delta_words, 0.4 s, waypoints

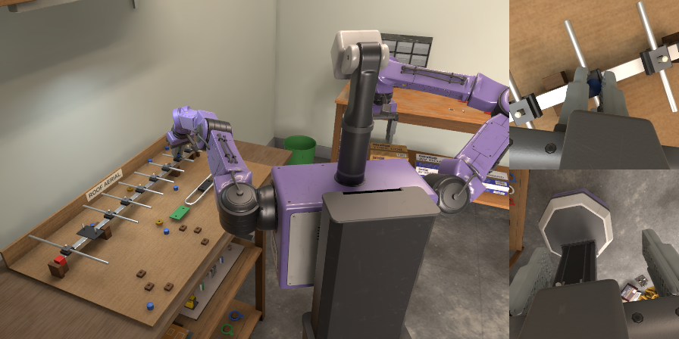R 360 559 1099, 0 100 0, 99 0 11, 94. L -316 765 1393, -28 88 38, 81 0 59, 15. Base. Camera 859, 0 52 85, 100 1 0

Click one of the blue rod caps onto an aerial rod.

R left 2 away 3 tipaway 0 L up 5 near 1 tipnear 1 close 15 B500500500
